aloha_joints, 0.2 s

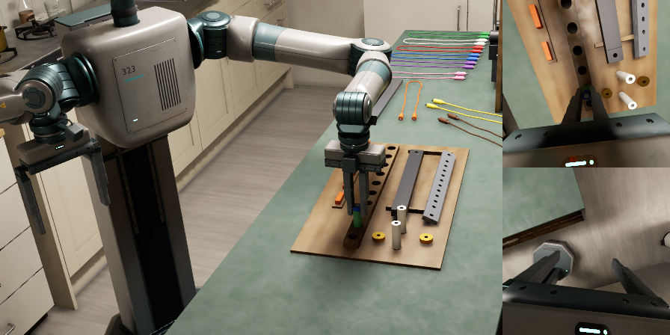R joints 125 70 -107 122 108 -98 51, 456 -394 267, 0 0 -100, 0 -100 0, 128. L joints 78 37 -80 97 -99 94 -5, 631 204 65, 0 0 -100, 89 45 0, 20. Torso joints 704. Base. Camera 1668 -799 960, -73 50 -47, 61 78 -11
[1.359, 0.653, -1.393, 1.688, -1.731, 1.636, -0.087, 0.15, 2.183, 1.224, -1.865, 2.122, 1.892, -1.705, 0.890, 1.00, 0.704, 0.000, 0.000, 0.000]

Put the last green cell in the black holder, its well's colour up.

[1.380, 0.657, -1.382, 1.699, -1.711, 1.659, -0.081, 0.00, 2.183, 1.224, -1.865, 2.122, 1.892, -1.706, 0.891, 1.00, 0.704, 0.000, 0.000, 0.000]
